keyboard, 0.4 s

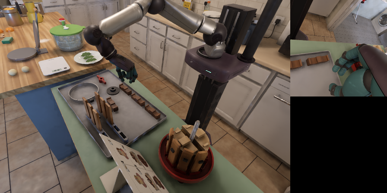R -71 440 621, 2 100 -2, 100 -2 -8, 22, tips 15 28 124, 23 65 125, 6 66 126, -10 40 66, -21 40 59. Base. Camera 1536, 2 66 75, 100 -4 0

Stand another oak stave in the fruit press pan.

B 0 -32 0.0
